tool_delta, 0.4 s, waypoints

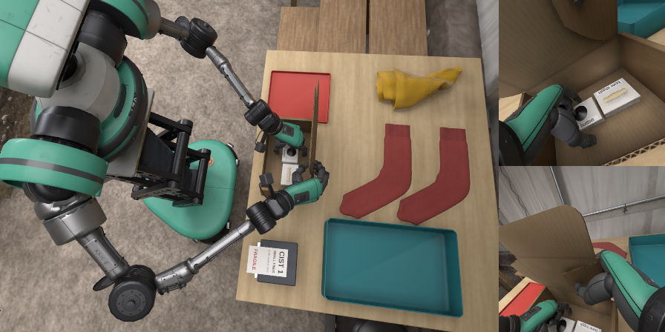R 91 816 250, 17 57 80, 98 -14 -11, 9, tips 15 37 121, 21 60 124, 4 61 124, -12 64 121, -27 62 109. L 45 979 345, -2 98 -17, -99 0 13, 51, tips 15 -2 124, 15 -91 125, 6 -43 74, -10 -40 66, -22 -39 60. Base. Camera 996, -9 95 30, 100 10 0

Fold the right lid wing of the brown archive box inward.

R499505500500500500496t500501499i500500500m500499500r500500500l500498500 L498501506499500500498t500498500i500500500m499499501r500500499l500500500 B500500500
